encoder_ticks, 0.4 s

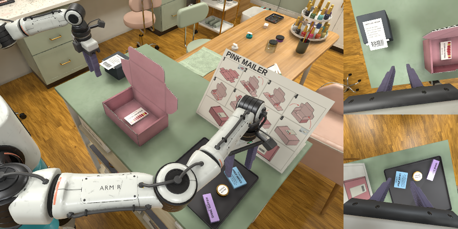R joints 79 46 -72 49 70 -96 118, 559 -494 66, -7 -12 -99, -89 45 0, 67. L joints 83 40 -73 88 83 -101 42, 524 226 136, 4 0 -100, -8 -100 0, 40. Torso joints 388. Base. Camera 107 -594 776, 51 45 -74, 66 -75 0
2944,2570,1231,2605,2849,952,3388,67,2996,2505,1221,3054,2988,898,2522,40,388,0,0,2048

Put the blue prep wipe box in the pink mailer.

2890,2554,1237,2576,2840,1011,3388,67,2996,2505,1221,3054,2988,898,2522,40,388,0,0,2048
